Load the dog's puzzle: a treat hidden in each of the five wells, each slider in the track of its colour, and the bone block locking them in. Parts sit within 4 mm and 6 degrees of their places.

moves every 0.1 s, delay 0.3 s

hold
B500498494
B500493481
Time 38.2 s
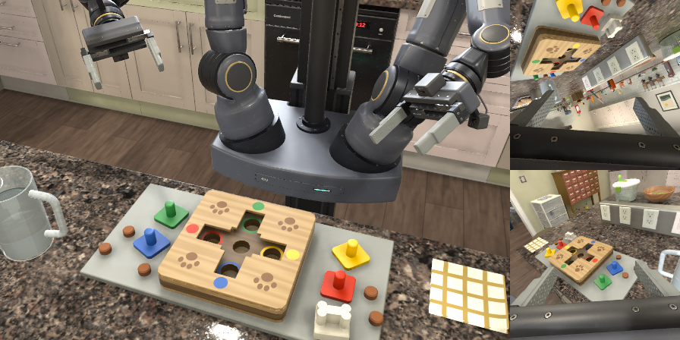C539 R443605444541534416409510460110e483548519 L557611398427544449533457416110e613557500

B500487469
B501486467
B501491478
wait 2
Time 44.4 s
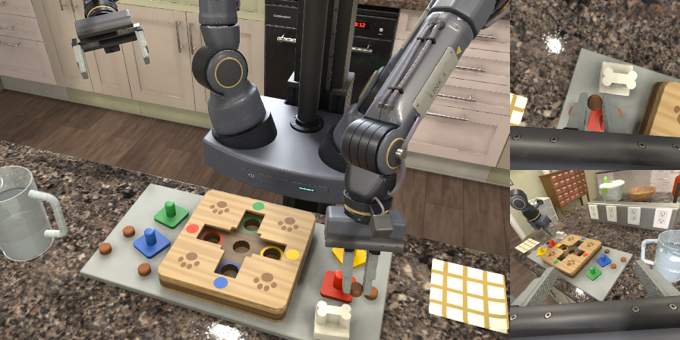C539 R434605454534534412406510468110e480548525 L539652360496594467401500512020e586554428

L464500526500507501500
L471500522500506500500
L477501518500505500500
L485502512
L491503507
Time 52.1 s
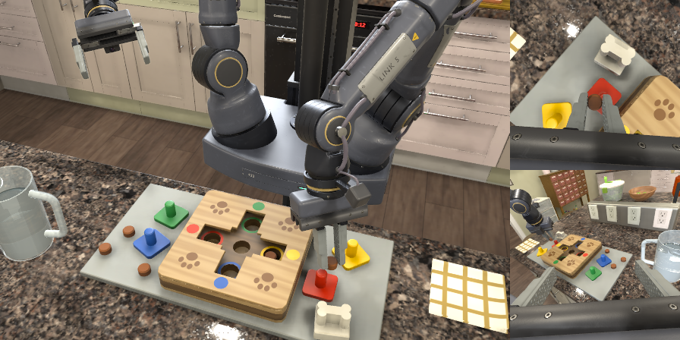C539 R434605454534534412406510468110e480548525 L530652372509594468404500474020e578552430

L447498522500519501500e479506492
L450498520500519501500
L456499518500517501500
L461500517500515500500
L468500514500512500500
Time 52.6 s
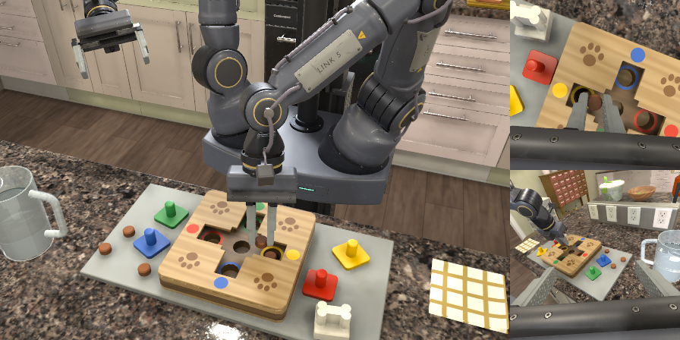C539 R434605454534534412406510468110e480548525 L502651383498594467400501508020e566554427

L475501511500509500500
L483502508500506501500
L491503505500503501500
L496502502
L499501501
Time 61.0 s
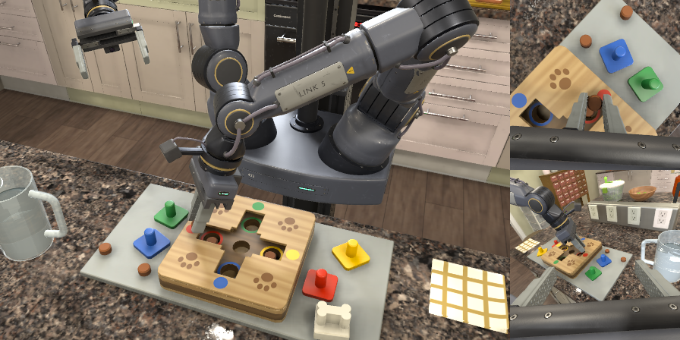C539 R434605454534534412406510468110e480548525 L478650391467593487465500594020e566565411

L522503495500495500500
L514503497
L508503499
L504501500500500499500
L502500500
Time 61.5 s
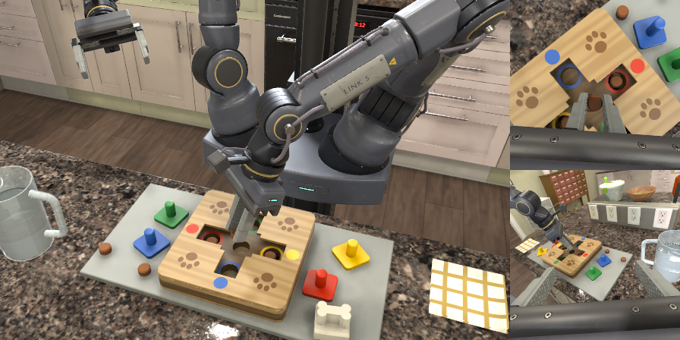C539 R434605454534534412406510468110e480548525 L494652387468593484454500589020e578560416

hold
hold
hold
L500503501
L500506501
L500510502
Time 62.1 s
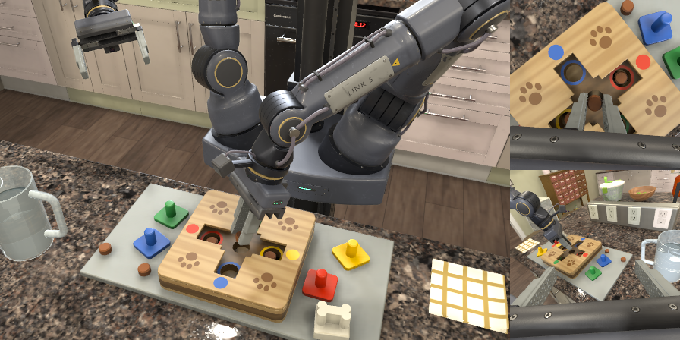C539 R434605454534534412406510468110e480548525 L495652386469594484454500589020e579560416

L500511502
L500510501
L501507500500500500510
L501503501500500500505
L501500501
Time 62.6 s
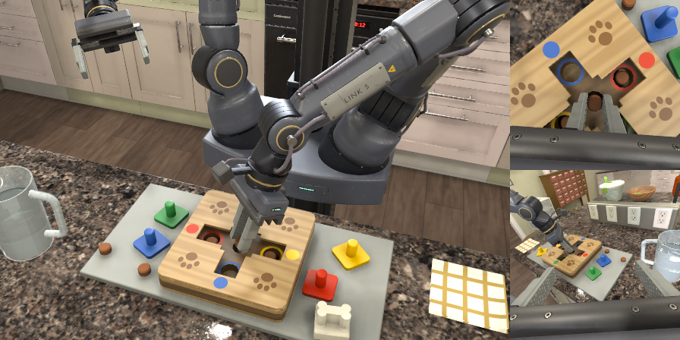C539 R434605454534534412406510468110e480548525 L495657386469594484454500589020e578561415

hold
hold
hold
hold
hold
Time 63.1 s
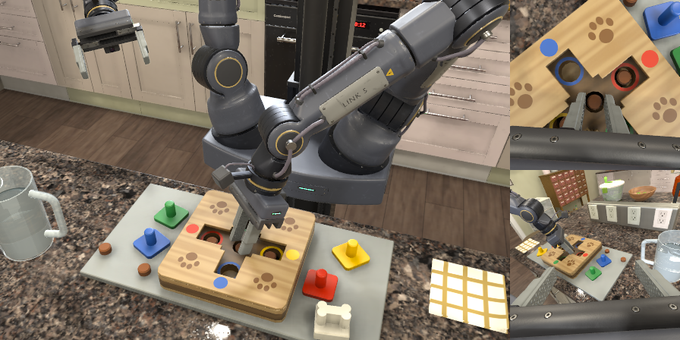C539 R434605454534534412406510468110e480548525 L495658386469594484454500589025e577562414

L501492501
L501484501
L500482500500500499500
L497486500501500498505
L486491498501500498500e491506492
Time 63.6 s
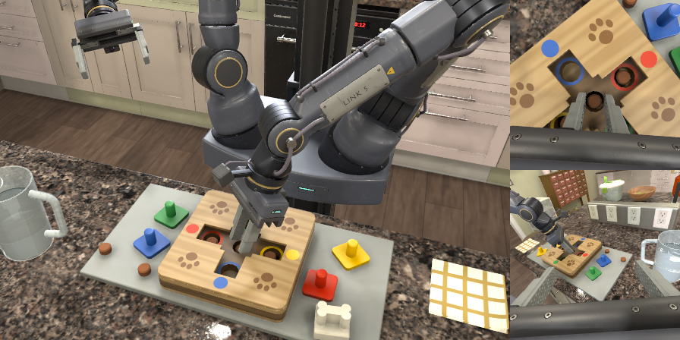C539 R434605454534534412406510468110e480548525 L495656386469594484454500589025e577561415

L474494495502501497500
L462498492503501495500
L453499491503501494500
L450500490502500494500
L452500490502500495500
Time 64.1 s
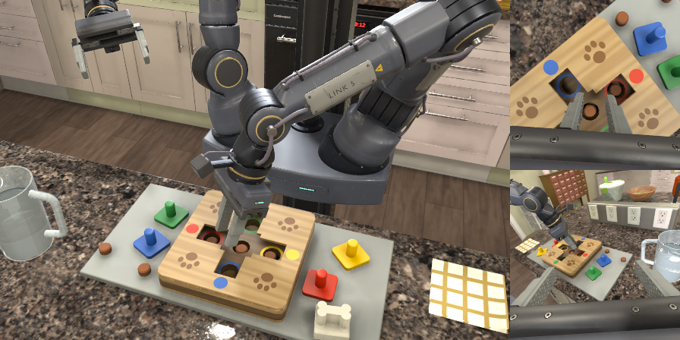C539 R434605454534534412406510468110e480548525 L487651384473595486455500589030e574563413

L458501491502501495500
L463502493502501496500
L470504494502500497500
L477505495501500498500
L487506497500500499500
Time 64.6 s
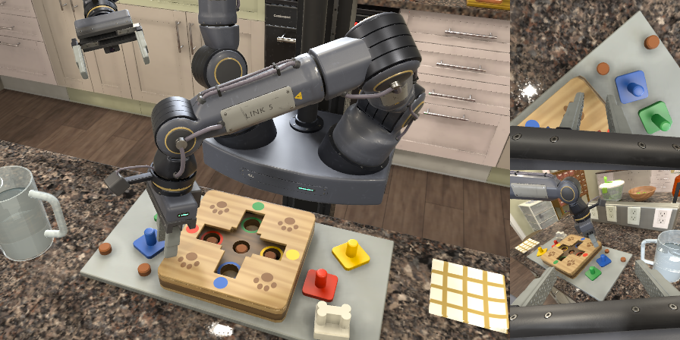C539 R434605454534534412406510468110e480548525 L462651379484598492456500590030e548575406

L493506498
L498504499500500500500
L500501500
L500499500
hold
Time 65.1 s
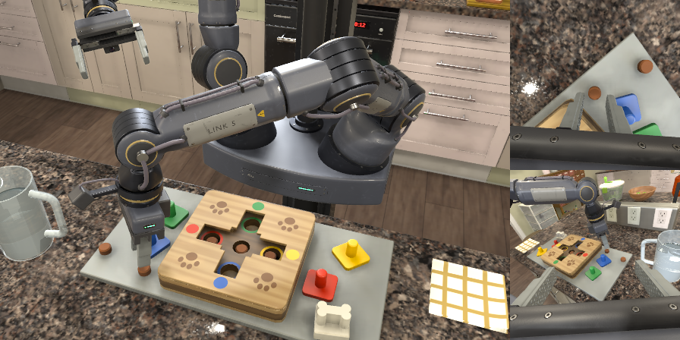C539 R434605454534534412406510468110e481548525 L453655377487599493456500590030e535584406

hold
hold
L502494501
L503490501500500501500
L503491501498502505500
L504496501496504509505
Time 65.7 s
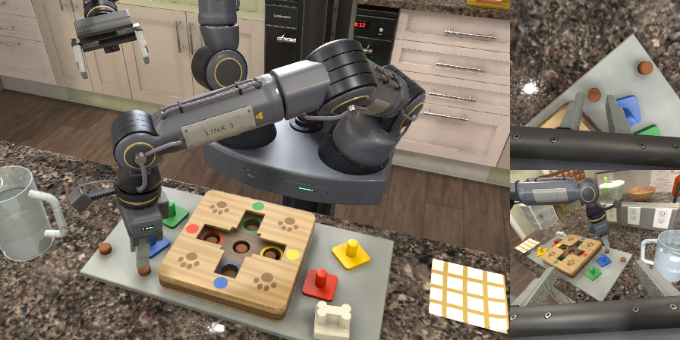C539 R434605454534534412406510468110e480548525 L453655377487599494456500590030e534585406

L504500501495505511500
L503502502495506512500
L502504502496504508500
L501504501498502504500
L500503501
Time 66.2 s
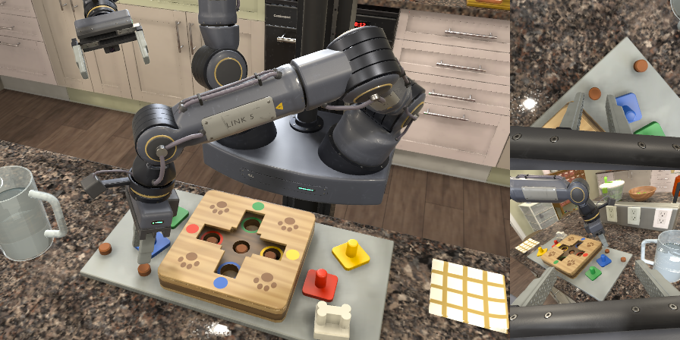C539 R434605454534534412406510468110e480548525 L454653377474596489461500592030e541580405

L501501500
hold
hold
hold
L500505500
L499512500
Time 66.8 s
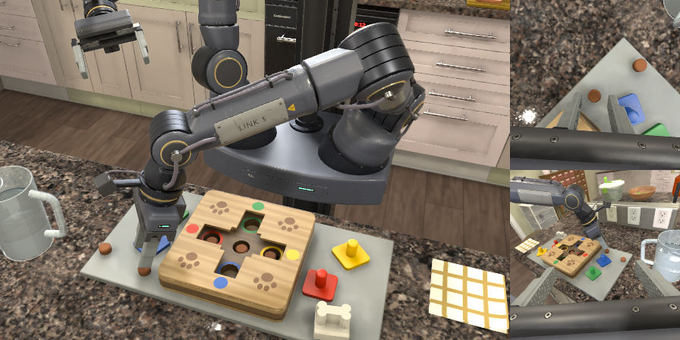C539 R434605454534534412406510468110e480548525 L454654377468594487464500593035e546578404

L499516500
L499516500
L499514500e498509494
L500509500e499508495
L501504500e500504498
Le500501500
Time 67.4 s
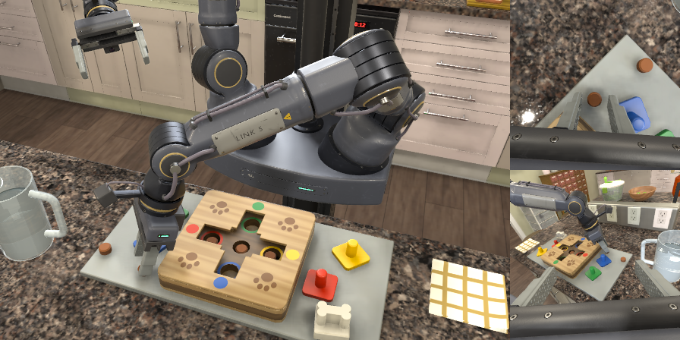C539 R434605454534534412406510468110e480548525 L453660377468594487464500593035e544581403

hold
L501499500500500500465
hold
hold
L501499501
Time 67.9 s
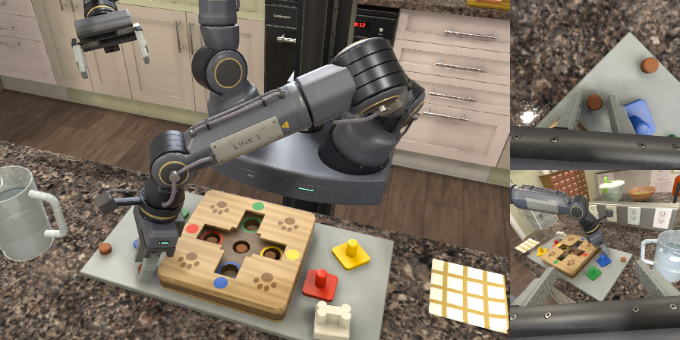C539 R434605454534534412406510468110e481548525 L453663377468594487464500593035e544583402

hold
hold
L501498501
L501490501500501501500
L501481501500502501500
L502476501500505500500
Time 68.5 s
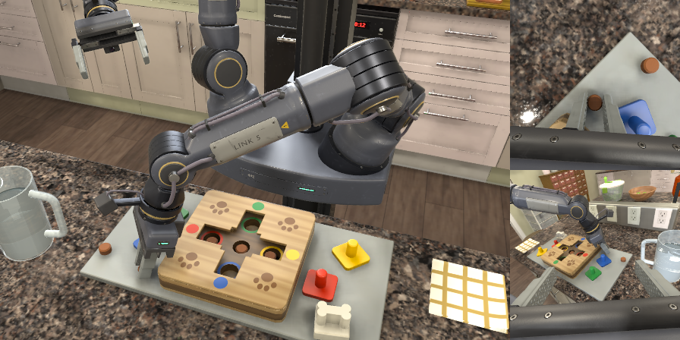C539 R434605454534534412406510468110e481548525 L453663377468594487464500593020e543583402

L505476501500509500500
L515480499500513500500
L526485498500515500500
L535491497500517500500
L539496498500518500500
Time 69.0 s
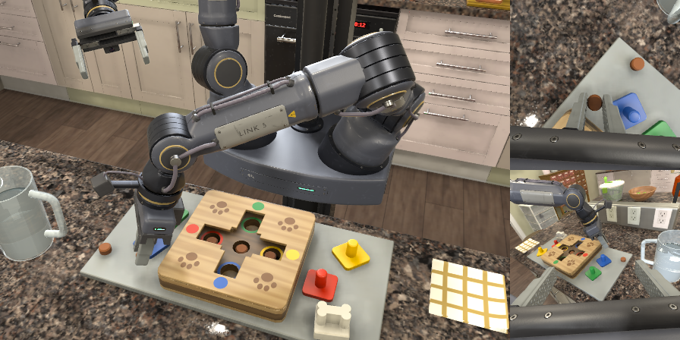C539 R434605454534534412406510468110e481548525 L454653377467594491473500596020e546581402

L540499497500518500500
L539499497501518500500
L539500497501518500500
L537501498500517500500
L532501498500515500500
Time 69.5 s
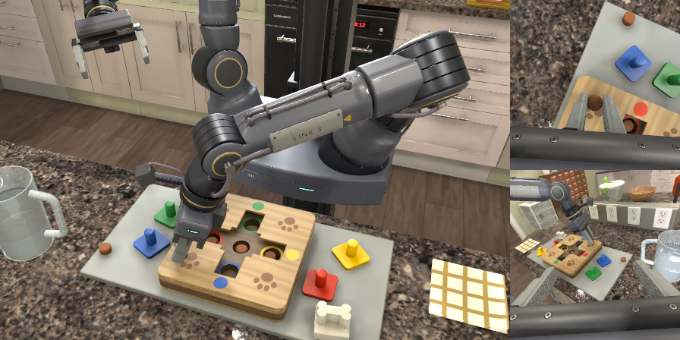C539 R434605454534534412406510468110e480548525 L472651376465594501505500600020e564579399

L526502498500512499500
L517503499500507499500e512505497
L511503500
L505502500500501500500
L502500501
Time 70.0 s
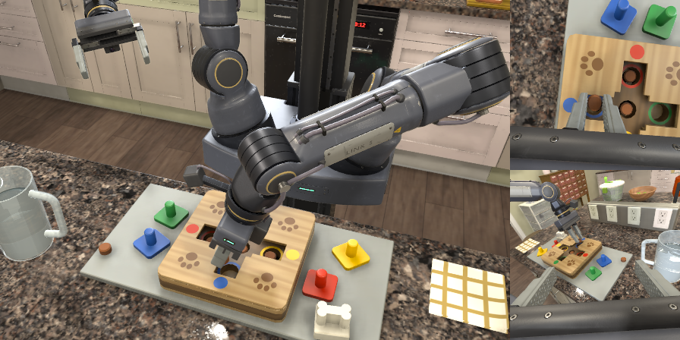C539 R434605454534534412406510468110e480548525 L488651374467594511531500595020e578580397

L501500501
hold
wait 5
L500503501
L500506501
L501510501
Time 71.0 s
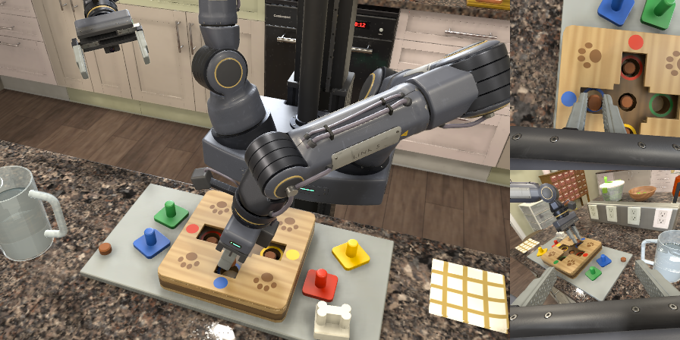C539 R434605454534534412406510468110e481548525 L490652374468594511532500595020e580581396

L501511501
L501510501
L501507500500500500510
L501503500500500500504
hold
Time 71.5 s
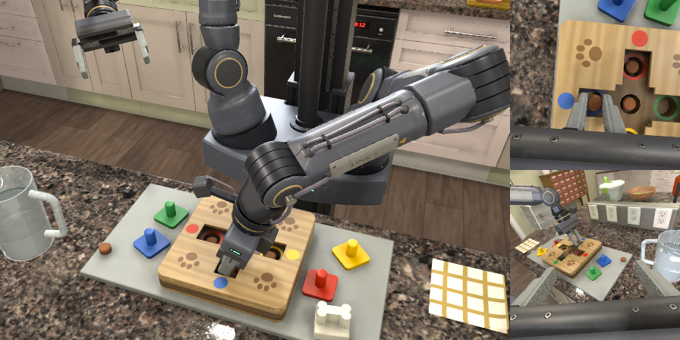C539 R434605454534534412406510468110e481548525 L490657374468594511532500595020e580582395

hold
hold
hold
hold
hold
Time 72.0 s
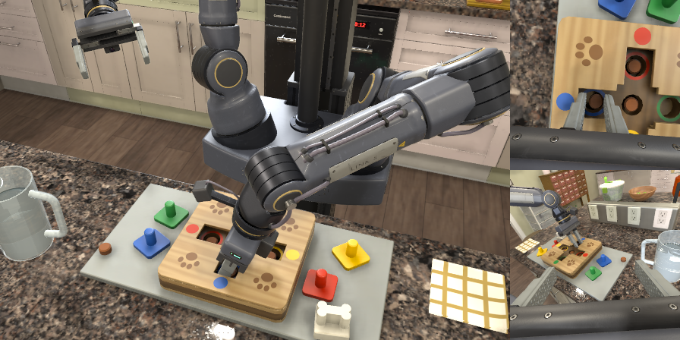C539 R434605454534534412406510468110e481548525 L490658374468594511532500595024e580583395

L501491501
L500484501
L499482501500499500500
L495487502500498500511
L485491505500496500500
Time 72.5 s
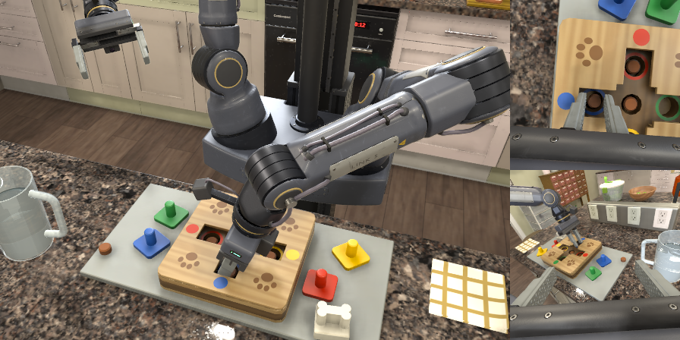C539 R434605454534534412406510468110e481548525 L490656374468594511532500595024e580583395

L472494509500494501500
L459498513500492501500
L451500515500491500500e460504500
L446501516499490500500e454505502
L447501515499489501500
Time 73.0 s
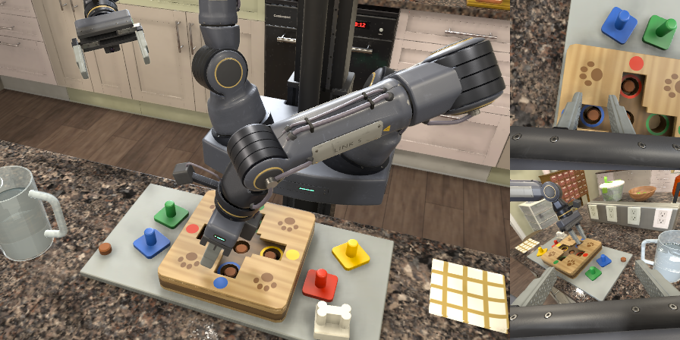C539 R434605454534534412406510468110e481548525 L482651376466594509525499597035e575580397

L447501516500489501500
L449501515500490501500
L456501513499491501500
L461501512499492501500
L468502510500494501500
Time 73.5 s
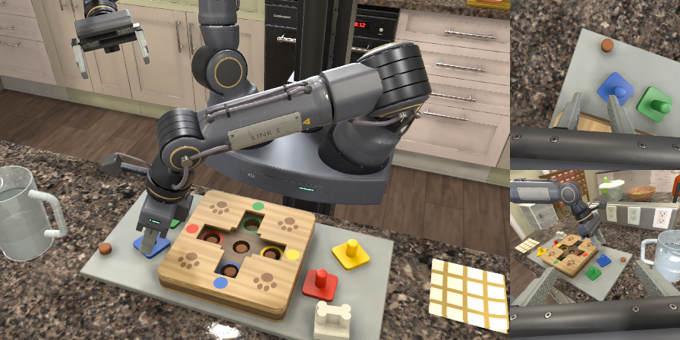C539 R434605454534534412406510468110e480548525 L454652384465594503507499600035e552582399

L475503507500495501500
L485503505
L492503503500498500500
L496502502500499500500
hold
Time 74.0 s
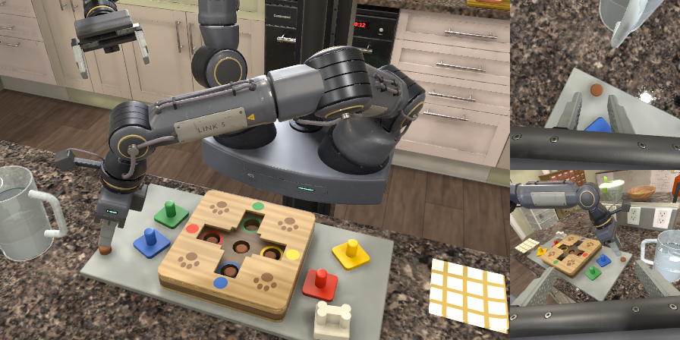C539 R434605454534534412406510468110e480548525 L435654389465593498495500600035e533587405

hold
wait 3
L502499500
hold
hold
hold
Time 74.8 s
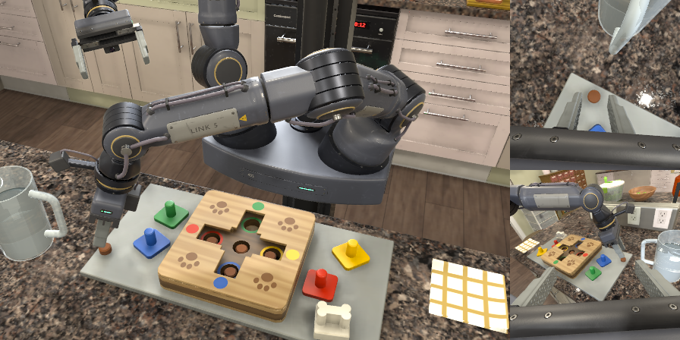C539 R434605454534534412406510468110e480548525 L433655389465594498494500600035e530588406

L500505501
L499511501
L499516501
L499516500
L499513500
L499508500
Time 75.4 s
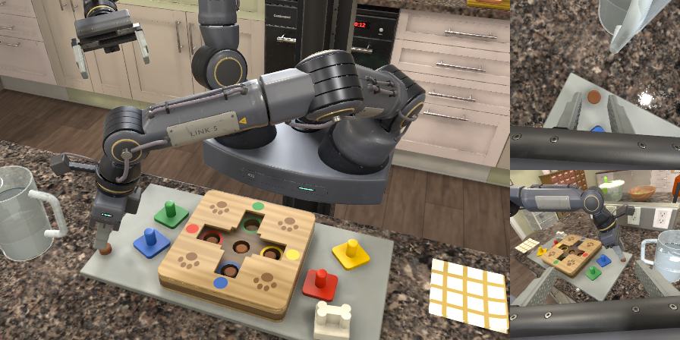C539 R434605454534534412406510468110e480548525 L433657389465594498494500600035e530589406

L500504501
L501501501
hold
L501499500500500500465
hold
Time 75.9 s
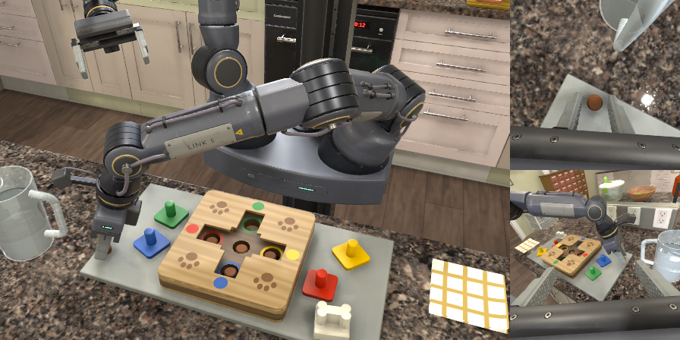C539 R434605454534534412406510468110e480548525 L432663389465593498494500600035e528592405

hold
hold
hold
hold
L502497501
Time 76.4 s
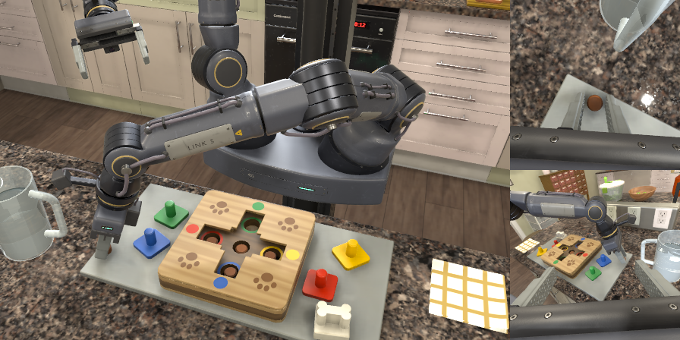C539 R434605454534534412406510468110e480548525 L432663389465594498494500600022e528592405

L502490501e502499499
L502482501500501500500
L503478500500502500500
L507478502500503500500
L520482504500504500500
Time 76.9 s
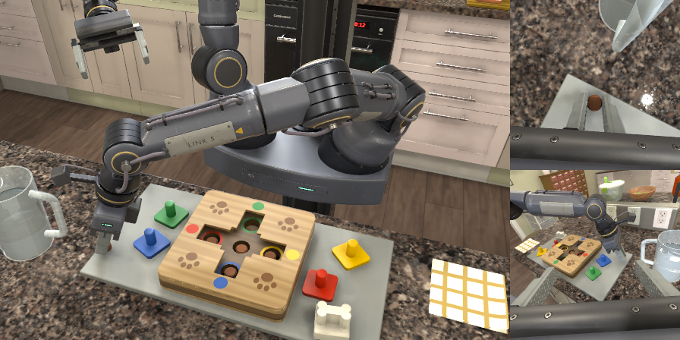C539 R434605454534534412406510468110e480548525 L432661389465594498494500600020e529592405

L534487506500506500500
L546491507500508501500
L552496509500508500500
L555498509500508500500
L555498510500509500500e550486494
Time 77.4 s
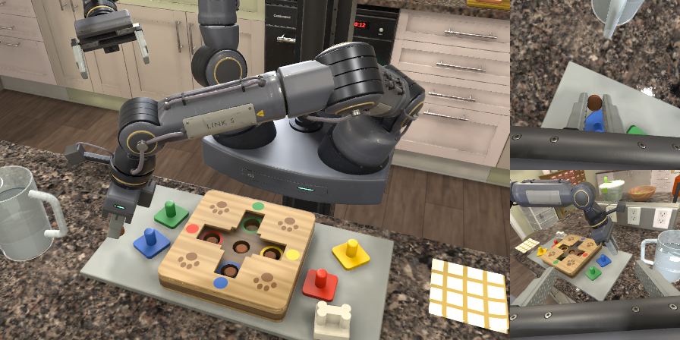C539 R434605454534534412406510468110e480548525 L442652391464593501502500600020e537585404

L555498509501509499500
L553498509501508499500
L552499509500508500500
L550499509500508500500
L544499507500507500500
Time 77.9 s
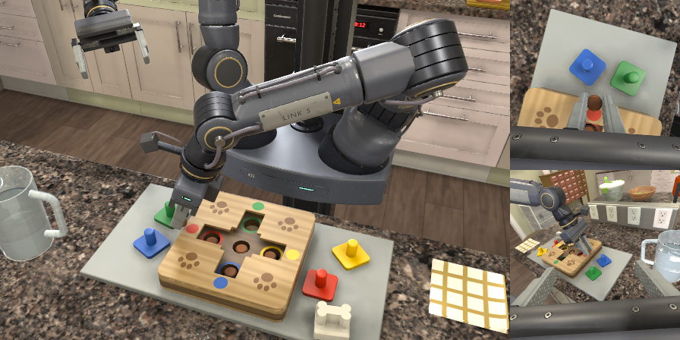C539 R434605454534534412406510468110e480548525 L470651395465593506517500599020e563575401

L538500506500506499500
L532500505501505499500
L525501505501504500500
L517502503500502500500
L510503502
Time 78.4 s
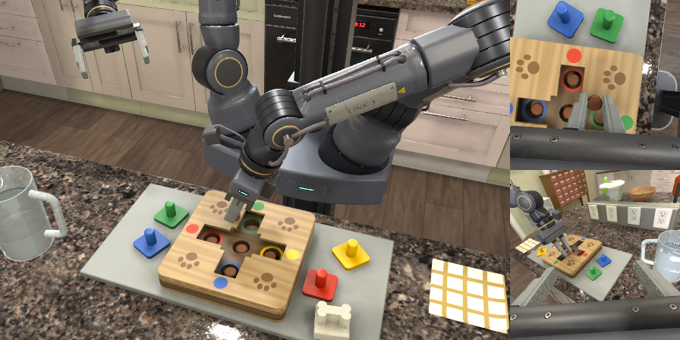C539 R434605454534534412406510468110e480548525 L493651399466593510529501596020e584570406

L505502502500501500500
hold
hold
hold
hold
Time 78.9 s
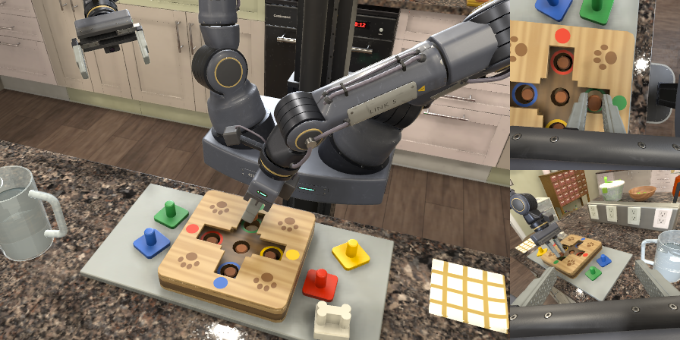C539 R434605454534534412406510468110e480548525 L499652401466593512532500595020e591569408

hold
L500500501
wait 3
L500503501
L500506501
L501510501
L501511501
L501510501e499507494
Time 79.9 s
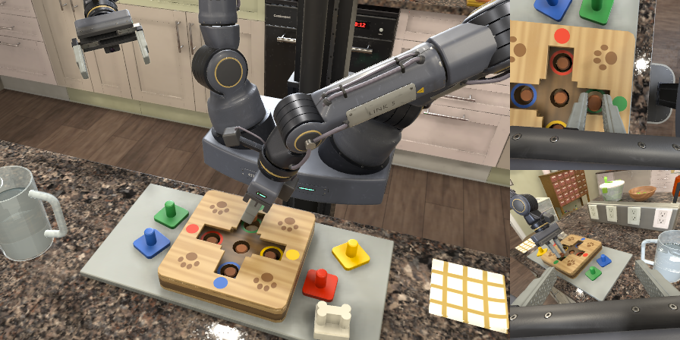C539 R434605454534534412406510468110e480548525 L499653401466593512532500595020e591569407

L501507500500500500510
L501504500500500500505
hold
hold
hold
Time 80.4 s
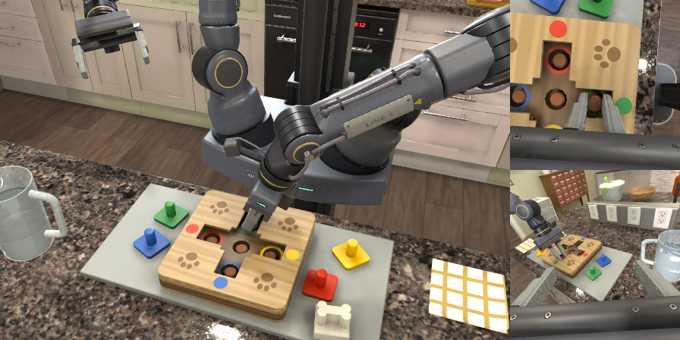C539 R434605454534534412406510468110e480548525 L499658400466593512532500595020e590572405

hold
L501499501
hold
hold
L500491501
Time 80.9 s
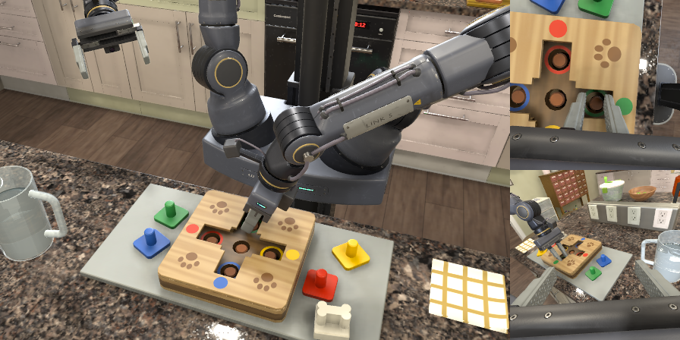C539 R434605454534534412406510468110e480548525 L499658400466593512532500595025e590572405

L500484501
L499482501500497500500
L496486502500494500510
L485490506500490500500
L474493509500486500500
L466495511500483500500
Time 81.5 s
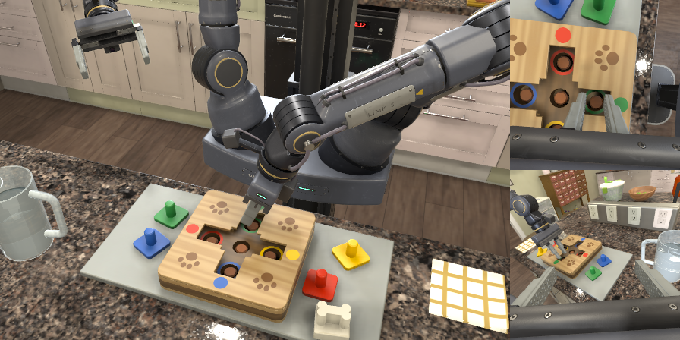C539 R434605454534534412406510468110e480548525 L499653400466593511530500595025e590570407

L463496512500481500500
L463498513500481499500
L463498513500481499500
L464498512499481500500
L466499511499482500500
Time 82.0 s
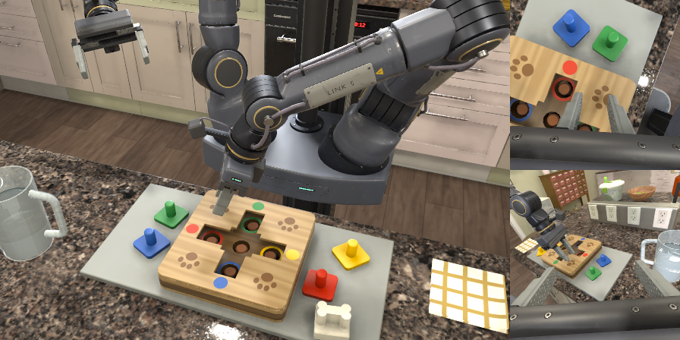C539 R434605454534534412406510468110e480548525 L483650405465594501502499600035e578565410

L470500511500484500500
L476501509500487500500e473502506
L484502506500492500500
L491502503500496500500
L496501501
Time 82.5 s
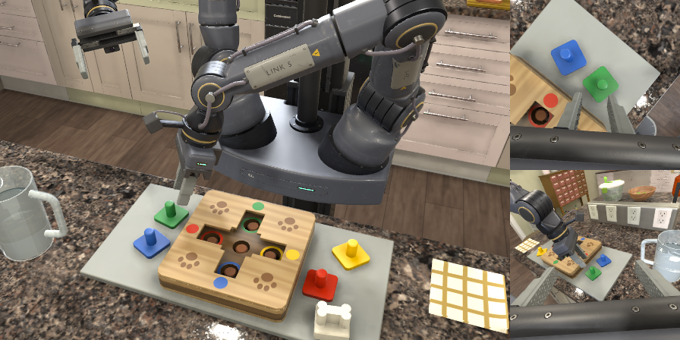C539 R434605454534534412406510468110e480548525 L465650411468594490471500596035e557563416

L499500501500499501500
hold
hold
hold
hold
